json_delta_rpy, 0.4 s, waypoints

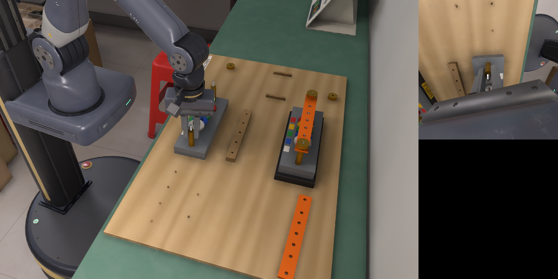R 460 -43 882, 0 0 -100, -94 -34 0, 15. Base. Camera 773 -647 1521, -29 66 -70, 92 40 0

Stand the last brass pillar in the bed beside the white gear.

{"arm": {"position": {"x": -0.1, "y": -0.1, "z": 0.0}, "grip": 0.27}, "base": {"forward": -0.1, "left": -0.3, "turn_left": 0.0}}
